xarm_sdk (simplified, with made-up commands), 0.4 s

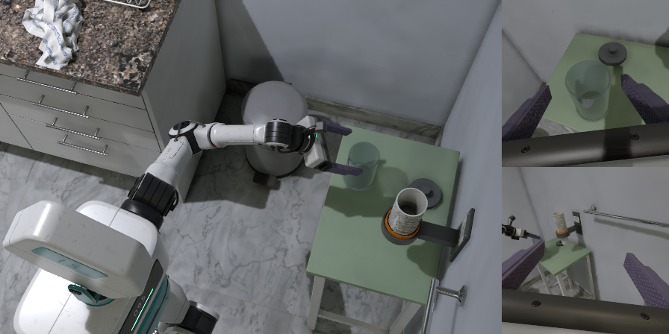R 359 -217 443, 54 81 -21, 77 -58 -28, 128. L 417 631 168, 64 42 -64, 55 -84 0, 112. Base. Camera 563 -213 1782, -21 39 -90, 91 40 -4
right.set_servo_cartesian([358.9, -217.4, 442.6, -127.4, -69.7, 1.9])
right.set_gripper_position(850)
left.set_servo_cartesian([417.5, 630.5, 168.0, -180.0, -50.4, 33.3])
left.set_gripper_position(747)
base.move(0.0, 0.0, 0.0)

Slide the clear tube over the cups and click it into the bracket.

right.set_servo_cartesian([359.0, -217.6, 442.5, -127.4, -69.7, 1.9])
left.set_servo_cartesian([422.5, 633.5, 157.5, -180.0, -50.2, 33.7])
base.move(0.2, 0.0, 0.0)
